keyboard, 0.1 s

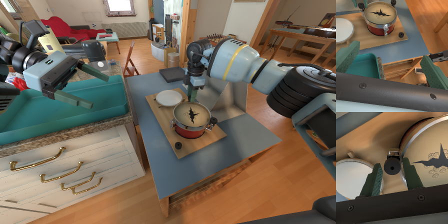R 114 334 459, 0 100 0, 21 0 -98, 37. L -206 179 282, 83 56 5, 0 10 -100, 110. Base. Head -7 44. Camera 454, 0 69 72, 100 0 0

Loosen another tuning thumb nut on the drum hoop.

R> e13 j1
